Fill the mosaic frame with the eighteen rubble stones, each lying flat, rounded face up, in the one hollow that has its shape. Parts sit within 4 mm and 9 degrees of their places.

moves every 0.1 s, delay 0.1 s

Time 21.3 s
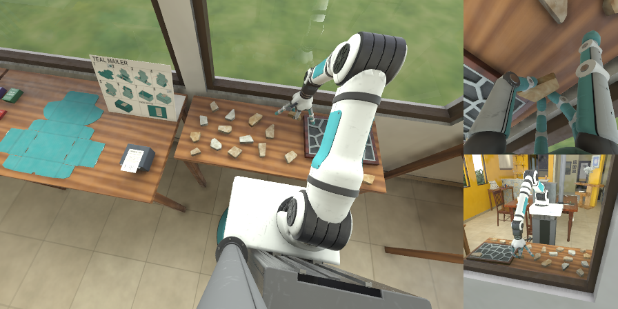C566 R590700397500600500527500596027t500477646i598468641m512517645r489518646l400468640e571562331

R550498460500493500500
R551499459500493500500
R550499459500492500500
R550499459499492499500
R550499459499493499500
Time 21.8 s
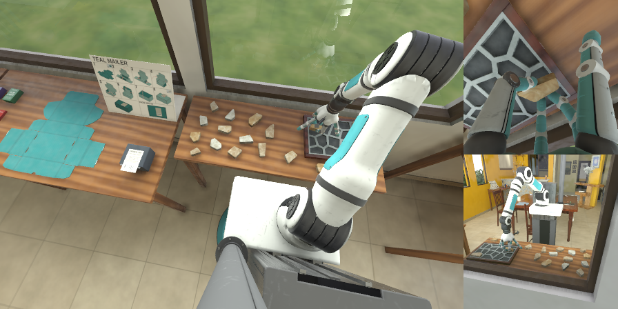C566 R614700378499600501515499599027t500477646i598468641m512517645r489518646l400468640e583558323

R550499460500493500500m497487494r503484493
R550499459500493500500
R550499459499493499500
R548500461499493499500
R540505467500494499500
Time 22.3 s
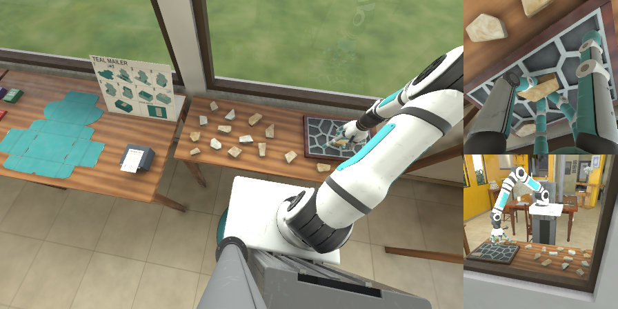C566 R642700356500600500501500600027t500477646i598468641m512517645r488517646l400468640e598557312

R530510474500496499500
R517513485499497499500
R506512494t500517491m498487494
R500507499500500500500
Rm499487495r502484493
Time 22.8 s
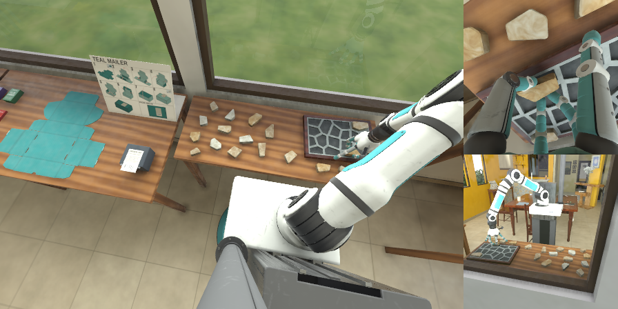C566 R653706347500600500495500600027t500476646i598468641m512517645r489517646l400468640e607562308

hold
hold
hold
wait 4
R498501501500498500500r501484493
R498503501500497499500
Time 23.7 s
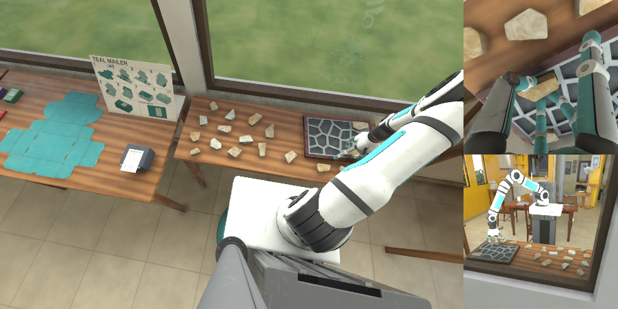C566 R653706347500600500495500600027t500476646i598468641m512516646r488517646l400468640e607562308

R499505501
R499506500500499500500
R499505499m500488495r501484493
R499504499
hold
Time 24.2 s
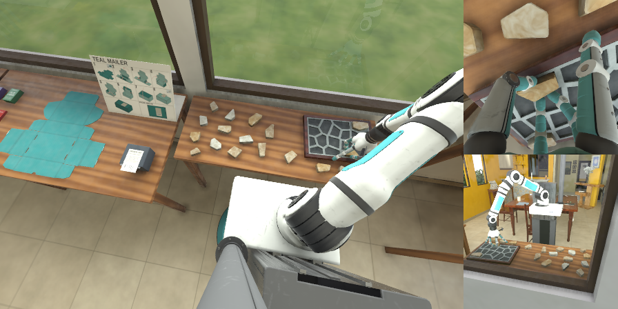C566 R653710348500600500492500600027t500476647i598468641m512516646r488517646l400468640e608564309

hold
hold
Rt500514493i501500499m500491496r501488495
R500498499t500505498i501500500m500497499r500496499
Rt500499500m500501500r499500500
R499496499r499501500
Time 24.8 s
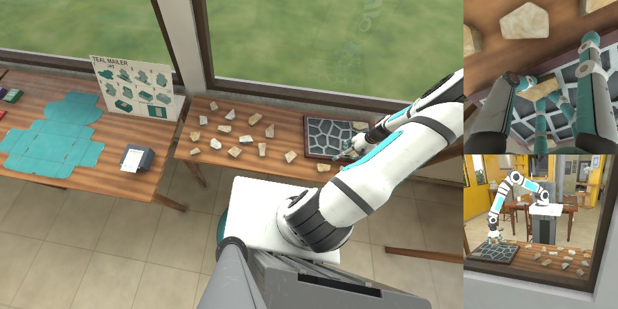C566 R653710348500600500492500600028t500475647i598469642m512517646r488517646l400468640e608565309

R499491499m501501500
R497485500500501500500t500500499i499500501r499501500
R488478500500505500500t500498500i500500501m503502500r498502500
R476475501500511500500t500493500i505498496m505507500r495506500l495498496
R460482502500518500500t500491500i507497494m507510500r493509500l493498495
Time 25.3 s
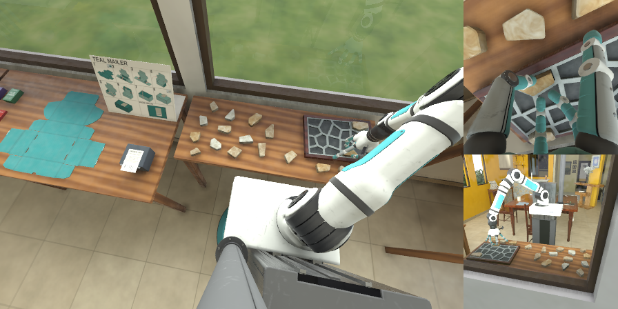C566 R651704348500600500495500600032t500473647i599468641m513518646r487519646l400468640e605560308

R445493502500524500500t500494500i506498496m506508501
R437499502500527500500i512496491m504505501l493498494
R436500503500528500500r498503501l494498494
R436499503500528501500i505498496l494498494
R436499503501528501500i504499496
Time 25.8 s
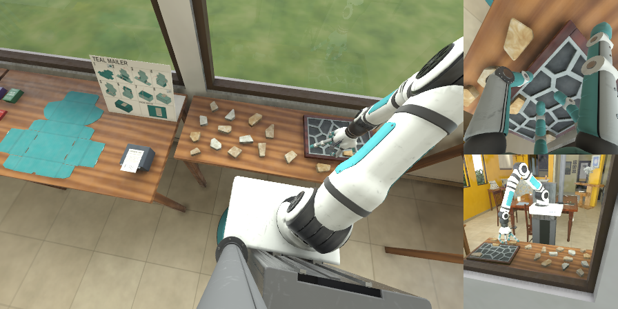C566 R623700349501600500538500592052t500465647i608465634m520527647r480527646l392465633e590549310

R435499502501529501500i504499497m500501500
R435499502500529501500
R436499503500529501500
R436500503500529501500
R436500503500529501500
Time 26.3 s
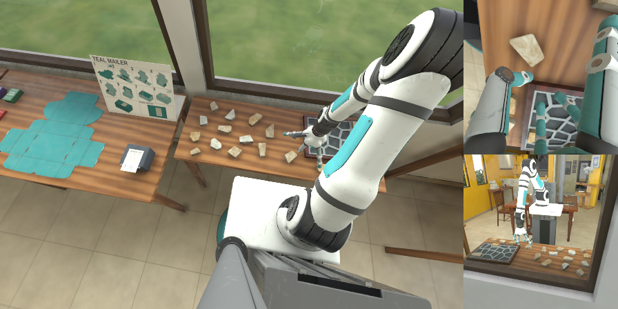C566 R588700351501600500580499560053t500465647i612464630m520528647r479528647l388464629e573544314

R436500503501528501500
R436499503501528501500
R437501503500528501500
R445508503500525501500
R456515503500520501500
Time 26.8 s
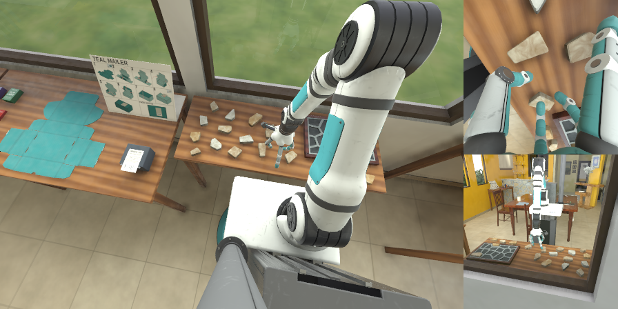C566 R550701352501600499600499506053t500465647i612464630m520528647r479528647l388464629e549543318

R473517502501512501500
R488514500501506501500
R497508500
hold
hold
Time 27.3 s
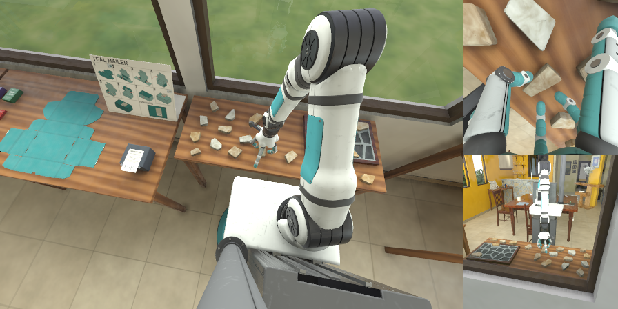C566 R540708353501600500599499490053t500465647i612464630m520528647r479528647l388464629e543548322

hold
hold
hold
R502499499
hold
hold
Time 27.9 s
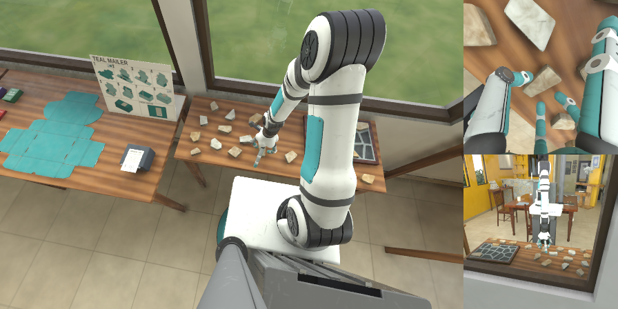C566 R540708353500600500599500490053t500465647i612464630m520528647r479528647l388464629e544548322

hold
R501506498t500504500m498497500r503497500
R502513497t500506500m497496500r503496500
R502514498m497496500r503495500
R501510498t500506500m497496500r503495500
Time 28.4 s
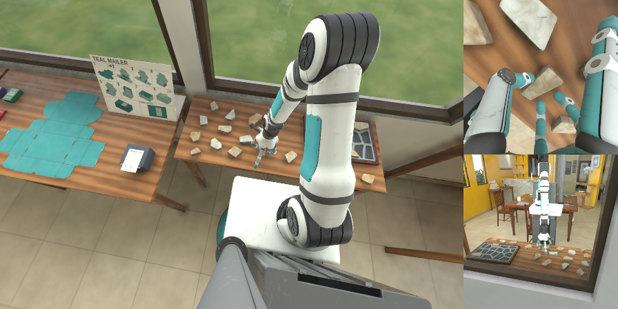C566 R541712353500600500599500490045t500470647i612464630m518525647r482525647l388464629e544551325

R501505499t500506500m497496500r503495500
R501501499t500501500m497496500r504495500
R501499499m497495500r504495500
Rt500505498m499497499r502498499
Rt500513495i499500501m496493496r504494496l502501502
Rt500519491i496501504m493490493r507490493l504501504
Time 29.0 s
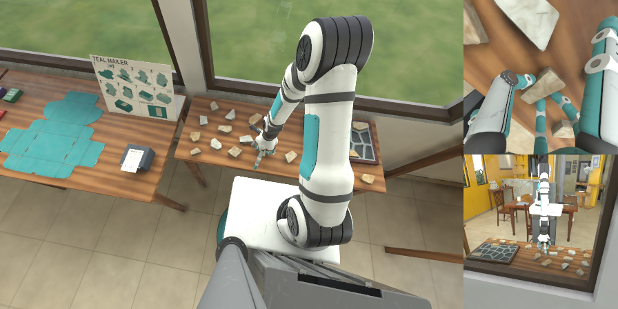C566 R541714352500600500599500490036t500473647i612464630m515521647r486520647l388464629e543552326

Rt500520490i493502506m492487492r507487492l506502505
Ri493502506l506502505
Rt500518491i494502505l506502505
Ri494502504m494487494l506502505
R501497499m495487494r505487494l506502504
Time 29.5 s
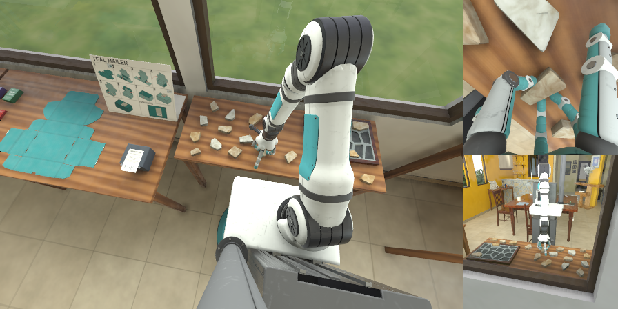C566 R541714352500600500599500490033t500475646i605466637m513521646r487520646l394466635e544552326

R501489499i497501502l506502504
R502478499500499500500i495502503m495486494l506502504
R510469499500494500500i494502504r505486494l507502504
R521467498500487500500
R537477498500478500500i496501502m496486494r504486494l506502503
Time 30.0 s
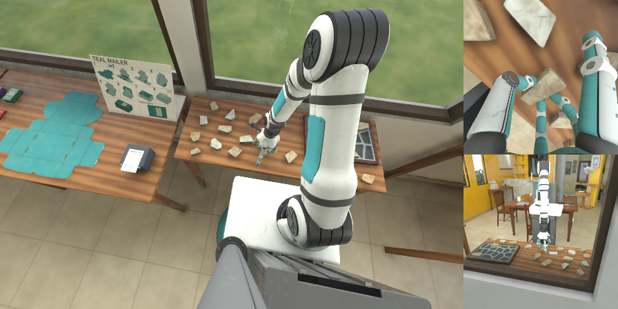C566 R542706352500600500600500494033t500475646i597469642m513521646r487520646l403469641e545546321

R550489498500471500500i499500501r504486493l506502503
R556496498499467500500
R557498498499465500500i499500500
R557499498500465500500i502499498
R557499498500465499500
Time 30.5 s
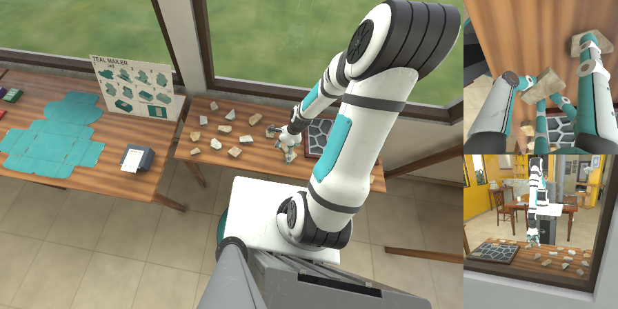C566 R567699352499600500589501545033t500475647i594469644m514521646r487519646l411471645e561542315

R558499497500465499500i499501500m497485494r503486494
R559500498500465499500
R560500498500464499500i496502502
R561499498500463499500i496501502
R562499498500462499500
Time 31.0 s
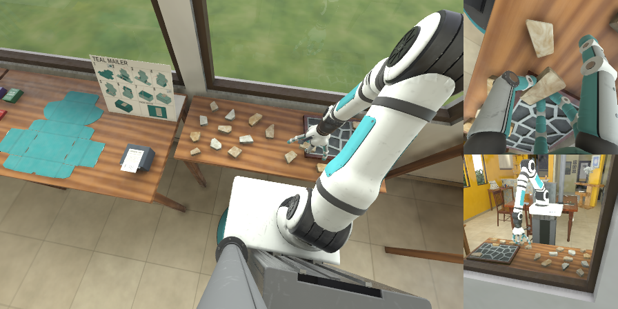C566 R602699352500600500536500593033t500475647i592470644m514520646r487519646l411471645e582546312

R562500498500462499500
R562500498500462499500
R564499498500461499500
R565499498500460499500i499501500m498485493r502485493
R565499498500460500500
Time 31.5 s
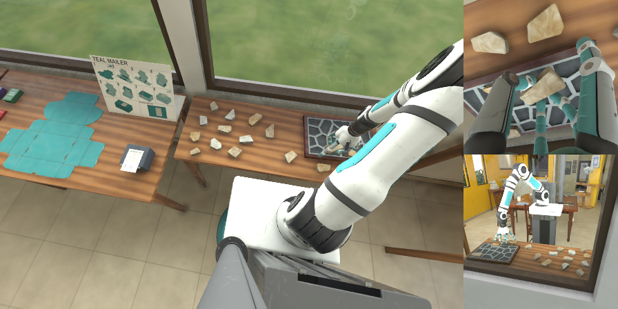C566 R636700351500600500465500594033t500475647i590471645m514520646r487519646l411471645e598554308

R565499498500461500500
R564499498500461499500
R563500497501461499500
R554505498501466499500
R542511498500473499500m499485494r501486494
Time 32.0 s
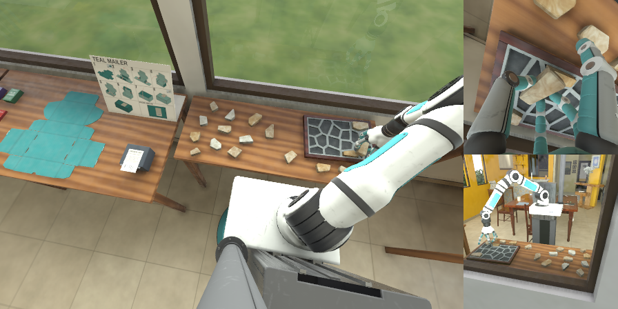C566 R667700350499600500415499552033t500474647i589471645m514520646r486519646l411471645e611565306

R524514499500484499500
R510513499500493499500
R502507500
hold
R499498500501500499500
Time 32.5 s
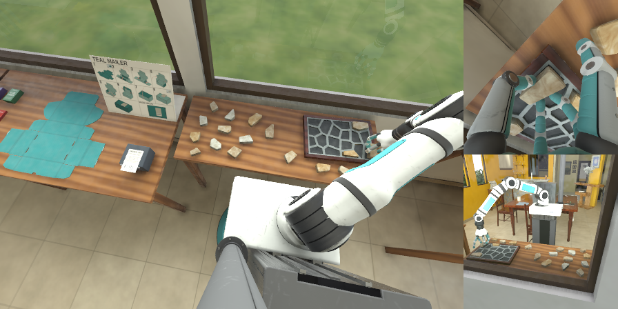C566 R680707350499600500404499527033t500474647i589471645m514520646r486518646l411471645e617577306

hold
Rm500485494
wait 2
R498498499t500520490r500486495
R497498500
R497498500
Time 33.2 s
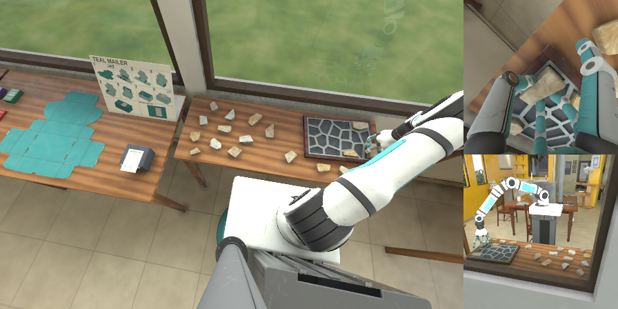C566 R680707350500600500404500527033t500474647i589471645m514520646r486518646l411471645e617576306

hold
hold
R498501499t500520489m501485494r499486494
R497503499
R498505499
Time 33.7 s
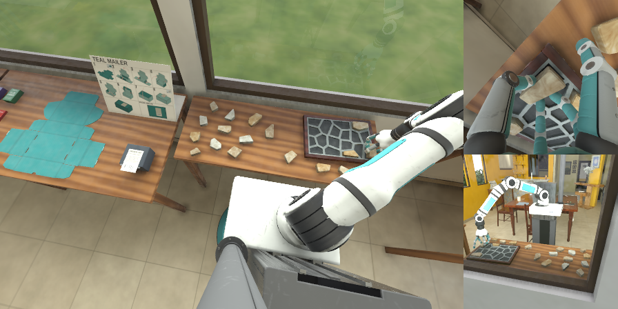C566 R679707350500600500404500527033t500474647i589471645m514520646r486518646l411471645e617576306

R499505500
R499505499
R499504499
R499502499
hold
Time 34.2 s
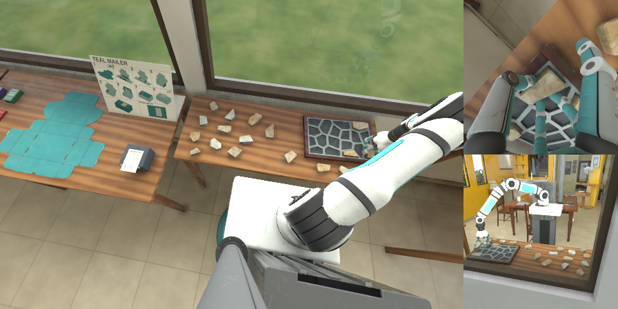C566 R679710350500600500404500527033t500474647i589471645m514520646r486518646l411471645e618578307

hold
Rt500511495m499494498r501494498
R499498500t500500501m500499500r500499500
Rt500499500m501500500r499500500
R499497499500500500500m501500500r499500500
R499494499t500500499m501500500r499501500
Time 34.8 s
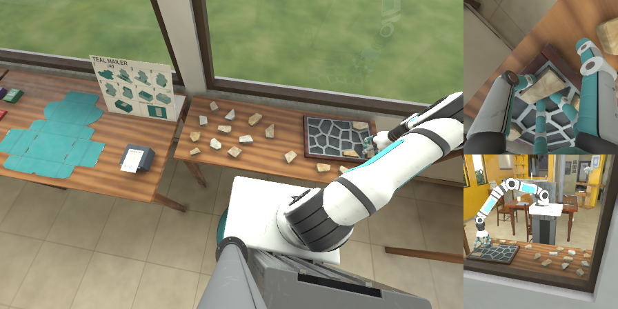C566 R679710351500600500404500527035t500472648i589471645m514521646r486520646l411471645e618578307

R499490498t500500499i502499499m501501499r499501499l498499499
R497483492t500496499i503499499m504504499r496505499l497499499
R494479484500501500500t500492499i513496493m506507500r494508500l488496493
R490484470500502500500t500490500i516495491m507510501r493510501l485495491
R485493455500503500500t500489500i515495490m508510501r493510501l485495490
